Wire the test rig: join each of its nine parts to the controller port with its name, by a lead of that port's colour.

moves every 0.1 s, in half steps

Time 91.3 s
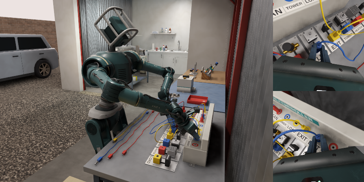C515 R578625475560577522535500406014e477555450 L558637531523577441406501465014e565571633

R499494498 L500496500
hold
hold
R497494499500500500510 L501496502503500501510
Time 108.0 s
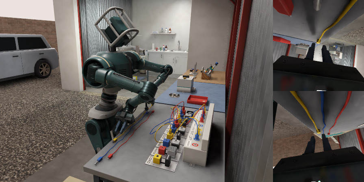C515 R473639514466556425591500459024e515569497 L533641648534556576409500541024e563568647

R494504487500500500497 L506502513500500500497e493498518
R491508474 L511506526e485496540
R486516463 L515514535e477498556
R485524461 L516522537500502500500e473502553
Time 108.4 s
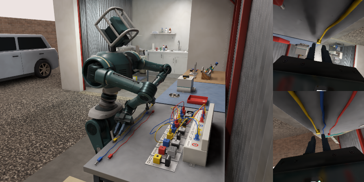C515 R472641511466556425591500459021e514569493 L534642651534556576409500541021e560568654

R486526469 L513524529e479504537
R491524480 L509522520e487504521
R495514489 L504514509
R498504496
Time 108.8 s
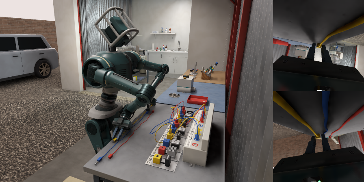C515 R469646505466556425591500459021e513571491 L537646657534556575409500541021e557568660

L500500500
R500502500500498500479 L500500500500500500479
hold
R500500500500500500500
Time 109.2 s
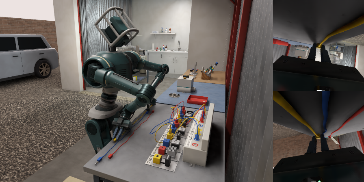C515 R469646505466556424591500460014e513571491 L537647657534556575409500541015e557568660

hold
hold
hold
R510486498 L515480489e491492519
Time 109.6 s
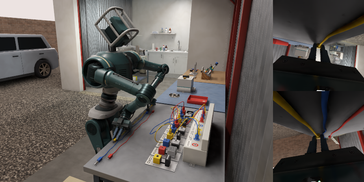C515 R469646505466556424591500459014e513571491 L537647657534556575409500541014e557568660

R524470494 L532460477e492478526
R539452489502500499500 L547444464498500501500
R549444483504500498500 L557436451496500502500
R552446475511500495500 L560438437493500503500
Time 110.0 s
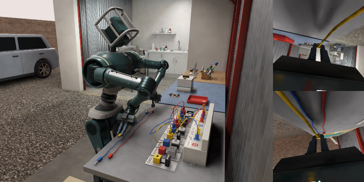C515 R476637503467558425591500459014e513560486 L546636650534557575409500541014e557561664

R550452469520500491500e475408439 L560444428487500506500
R542462471526500489500 L557452420480500509500e515448485
R536470473527500488500 L555456417474500509500e511450486
R534476472529500487500 L554460415472502510500e508460492
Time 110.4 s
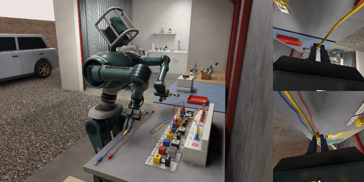C515 R487628496472574439591500459014e505543472 L559624631529571564409500541014e559551661

R535476471529500487500e418454418 L555462412471502513500e505464491
R534478472527500488500e403480414 L557466410469500514500e510470487
R533478470529500487500e392494418 L556468408468500512500e506476484
R532478468529500487500e388500429 L554468409468500512500e509480476
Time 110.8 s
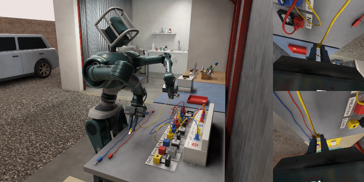C515 R493624490479586454591500459014e485536455 L569618614522584549409500541014e561545658

R534480468527500486500e388510438 L553468407468500512500
R534482468527500488500e391516450 L554470404469500514500
R533482466527500488500 L551472403469502514500
R531482467527500488500 L549474402468500512500
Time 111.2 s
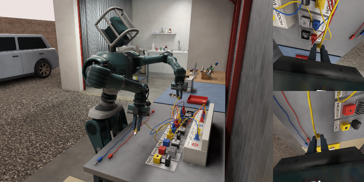C515 R501619482489596475591500459014e462539445 L581610591511596526409500541014e563542651

R533482466529500487500 L546474401468500512500
R533482466529500487500 L542474396466500513500
R533484466529500487500 L539476395466500513500
R533484466529498487500 L534478393466500513500
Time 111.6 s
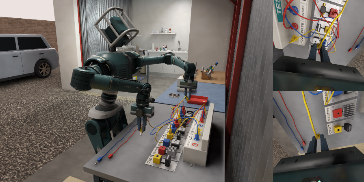C515 R507615475498600497591500459014e446541442 L590605569501600503409500541014e567543641

R533486466527500488500 L529480391469500514500
R532488464529500485500 L525484387469500514500
R532490464529500487500 L518486387468500512500
R532492464529500487500 L509490385466500513500
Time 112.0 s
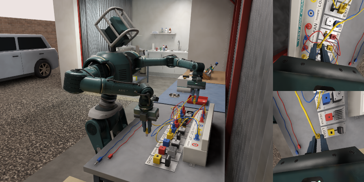C515 R514613467508598518591500459014e438543442 L594601544491597480409500541014e569547627

R535496465527500488500 L501492384466500513500
R535502465527500488500 L495500384468500512500e496526432
R534508463529500487500 L491504384468500512500e493528429
R532520464529500485500 L488514387473500512500e485530426
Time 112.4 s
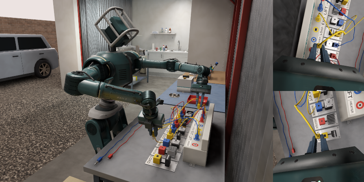C515 R521614459517591538591500459014e439545442 L592602520481589458409500541014e568553612

R529534467527500486500 L488526392476500510500e480530419
R524550476521500489500 L488548409483500505500
R517562484516500493500e530524500 L493566429490498502500
R509558492e527514501 L496566460
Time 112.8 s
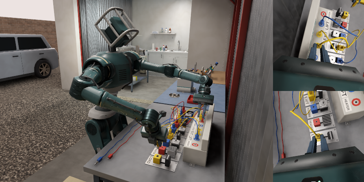C515 R525623455523583550591500459014e445550442 L590610503477583449409500541014e563560595

R503546497 L498558486
R498528501500500500500 L500536500
hold
R500502500
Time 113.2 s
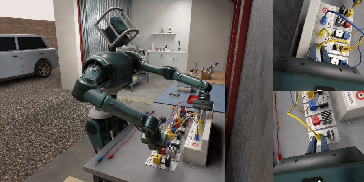C515 R526630454523583551591500459014e447552442 L589618501478583449409500541014e561564592

hold
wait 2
R497508503 L498504501
R495514504 L498510501
R495516502 L498516501
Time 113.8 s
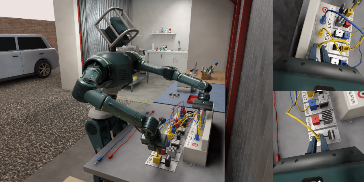C515 R525631455523583551591500459014e447553442 L589619502478583449409500541014e561564592

R498516501 L497514499
R500514500 L497514499
R500512500 L500512500
R500512500 L500514500
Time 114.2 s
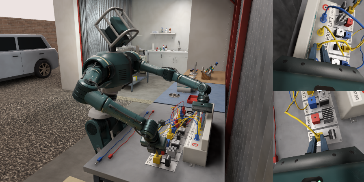C515 R525634455523583551591500459014e448554442 L589622502478583449409500541014e560566592

R500514500 L500512500
R499510498 L500510500
hold
hold
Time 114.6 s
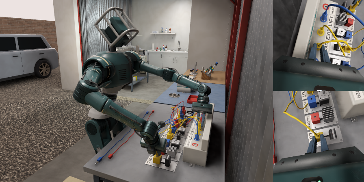C515 R525635455523583551591500459014e448554442 L589623501478583448409501541014e560567592

R499514498 L501518502
R499526498 L501528502
R499532498 L501536502
R499536498 L501540502
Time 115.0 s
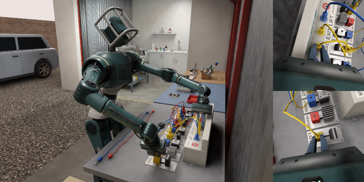C515 R525637455524582552591499459014e449556442 L589625501478582447409501541014e559568591

R499534498 L500540500
R499532498 L500532500
R499516498 L500514500
R499500498 L500498500
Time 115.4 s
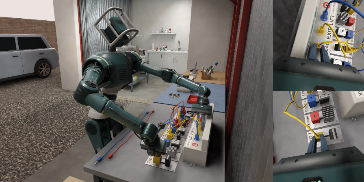C515 R525637455524582552591500459014e449556442 L589625501478582448409501541014e559568591

R499496498 L501494502
L501494502
hold
hold
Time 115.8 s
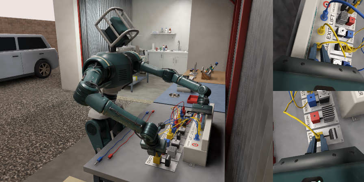C515 R525637455523583551591500459014e448556442 L589625501478583449409500541014e559568591

R499496498500500500510 L501494502500500500510
hold
hold
hold
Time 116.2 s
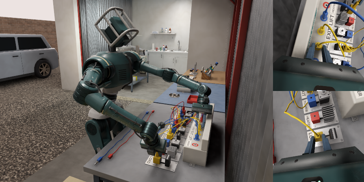C515 R525637455523583551591500459024e448555442 L589624502478583449409500541024e559567591

R498490495e496486500 L503490507
R492470482 L507468521
R483450472495500502500 L507446541502500499500
R470438467487500506500 L499438562507500497500e534464577
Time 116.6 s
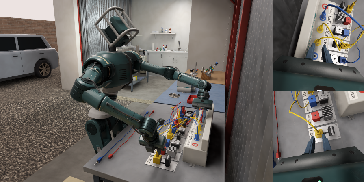C515 R522629451522584549591500459024e446552442 L590616507478584450409500541024e562565597

R463438475478500510500 L484444577515500494500e532454589
R458452488471500513500 L463464586525500491500e524450584
R456468500467500514500 L450482585534502487500e514456566
R455480507467500514500 L445490583537502486500e508454549
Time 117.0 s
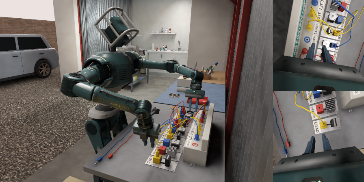C515 R513620449514594530591500459024e436547442 L583609525486593467409501541024e568555615

R453486512467500514500 L445494579537500486500
R452492515468500516500 L445500579537500486500
R453500516468500516500 L444506577537500486500
R453506516467500514500 L446510576537500486500
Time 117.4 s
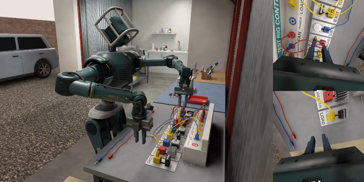C515 R503618452503600506591500459024e429546443 L571609542497600492409501541024e569547621

R455510517467500514500 L445514574537500486500e498470501
R454514520465500515500 L443520575537500486500
R456518519466500517500 L443524573537500486500
R456520519468500516500 L443528573537500486500
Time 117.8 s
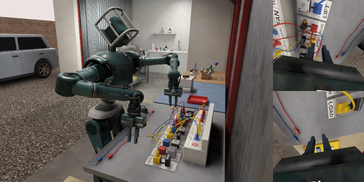C515 R494621456491598481591500459024e430547443 L560613558509598518409500541024e568542621

R458520518467500514500 L444530571537500484500
R457520521467500514500 L445532568537500484500
R459522520467500514500 L444534566537500486500
R458522518467500514500 L442536567537500486500e495518450
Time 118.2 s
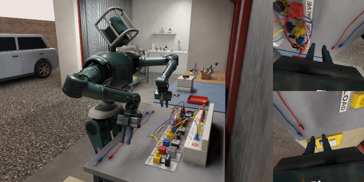C515 R485626461482589459591500459024e438548442 L548620573520588543409501541024e568544615

R457522517467500514500 L442538567537500486500e491526440
R454522516467500514500 L439536566537500486500e490530437
R455522513467502514500 L439536564536500487500e482524425
R454524514468502516500 L435542566534500487500
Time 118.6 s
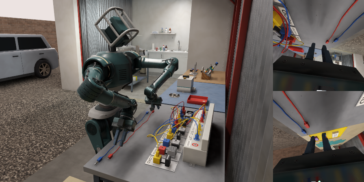C515 R475630464472574438591500459024e453552442 L536628588530571564409500542024e565549601

R447528513471500515500 L432544565527498488500e475556439
R436532513476500510500 L431544561516498493500e477560458
R434532514485500506500 L435540550507500497500
R442528512493500503500 L445532539
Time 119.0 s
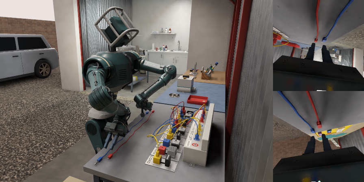C515 R463637467468562428591500459024e463562445 L522637600533562571409501542024e560561591

R459520507 L464520527
R479510503 L483510512501500502500
R494504501
R498502501
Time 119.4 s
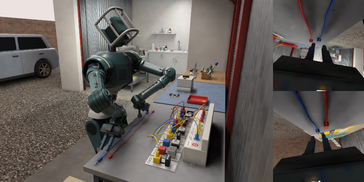C515 R459639468468561428591500459024e461565446 L518639602533561572409500542024e559565590

hold
hold
R493506488500500500497 L506506513500498500497
R487512475 L511512526
R484522468e453498488 L513522536500498500500
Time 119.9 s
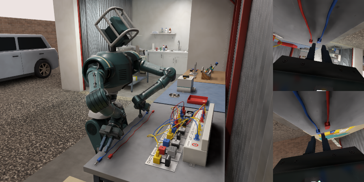C515 R457640465467561428591500459021e459564445 L520640605532562572409500541021e560566592

R483528466e450504491 L515530535
R485530471e456510495 L512530527
R491526480e469512498 L508526518
R496516491e479508498 L504516509
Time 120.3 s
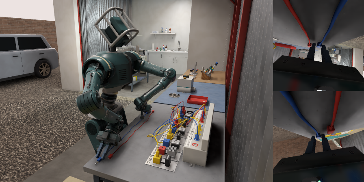C515 R454646459467561428591500459021e450566444 L522646611532561572409500540021e561568596

hold
L500500500
R500500500500502500479 L500500500500500500479
hold
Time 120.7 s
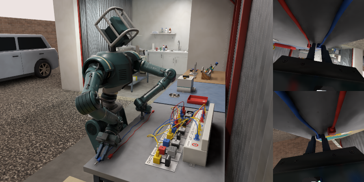C515 R454646459467561428591500459016e449567444 L522647611532561572409500540018e561568596

hold
hold
hold
hold
R514482498e486496497 L513480490
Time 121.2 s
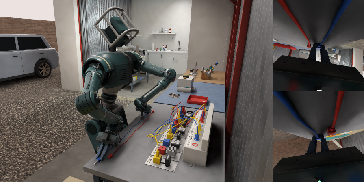C515 R454646459467561428591500458014e449567444 L523646611532561572409500540014e561568596

R533460494e478488494 L529460481
R549440492504500498500e484470494 L545442469497498499500
R564430492504502494500 L557434460494498501500
R576432493510506487500 L566434451485494500500
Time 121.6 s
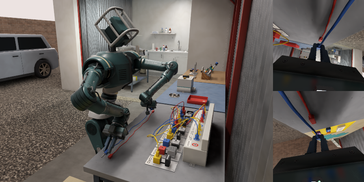C515 R465633457468564430590498457014e446561443 L533634603531564570408501539014e565556600

R576442495516510482500 L567444449478492499500
R575450496523510477500 L567450449470488500500
R570456495524512476500 L565456450465488500500
R569460498524514474500 L563462450465488500500
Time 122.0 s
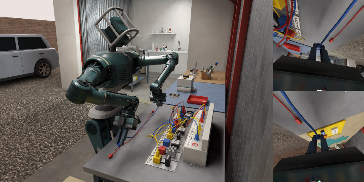C515 R481623456474579445585491448014e441554442 L547624592525579557405508530014e568541613

R569464498524514474500 L563464450465488500500
R571466497524512474500 L565466450465486500500
R572468499524512474500 L565468450464486498500e495474553
R572470501524512474500 L563470449464486498500e494480546
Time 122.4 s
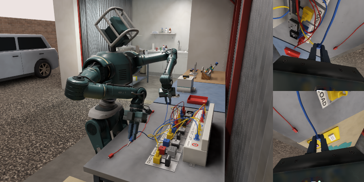C515 R496616456486591461577486438014e439550442 L560617581520591537402514517014e567534626

R572470501524514474500 L562468447463488501500e494488542
R571472502524512474500 L562470447465488500500
R570472506524512474500 L562472447465488500500
R572474510524512474500 L561474445465486500500
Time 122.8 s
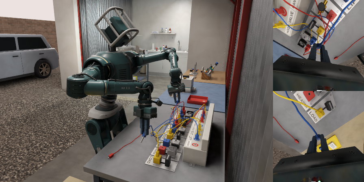C515 R512610456501598479568483429014e441548442 L573610569516598514401516504014e566533633

R572474514524514474500 L560472443464486498500
R570478520524514476500e518492501 L557472440464488498500
R567480528524512476500e515492500 L553472437465488500500
R564484537526512474500 L550474434463486501500e502510499
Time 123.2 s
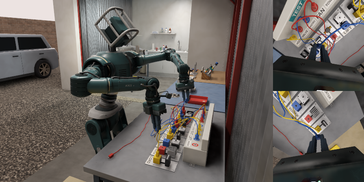C515 R526605461518598495558485420014e445547442 L585605556515598490402514490014e566535636

R558488547526514474500 L546476430462486499500e503508492
R547496558524514474500 L540476426464488498500
R540502566524512474500 L534478422465488500500
R529510570524512474500 L524482420465486500500
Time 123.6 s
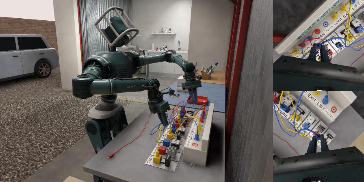C515 R536605473537593509547490412014e447548442 L593600540517593467403510477014e567538633

R521516574526514474500 L515486415463486501500
R517528573526514474500 L508494409462488499500
R516540572524512476500 L505510406467488499500e505526456
R514560562518508481500 L504538420476490500500e503530453
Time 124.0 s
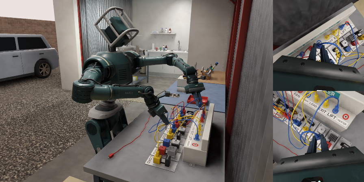C515 R541612489554582520537498407014e446554442 L594600521521582447406502466014e568543625

R510572548512506488500 L501562438485494500500e501536458
R506570528 L501566467491498500500
R501556508e512520503 L500558489
R500532500502500499500e505506502 L500534500
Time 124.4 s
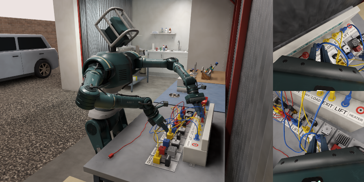C515 R542625494557579522536500407014e450560443 L594613515521579442406500465014e569550619

hold
hold
hold
R500500500
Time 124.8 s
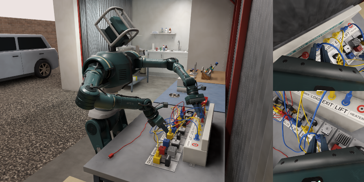C515 R542626493558579522535501406014e450560443 L594613515522579443406500465014e568551618

L500500500
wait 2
R502506499 L502508499
R504512498 L504516498
R504516498 L504518498
R502516499 L502516499
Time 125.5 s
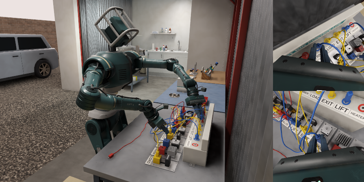C515 R542628493558579522535501407014e450561443 L595616514522579443406500465014e568552618

R500514500 L500514500
R500512500 L500512500
R500512500 L500512500
R500512500 L500512500
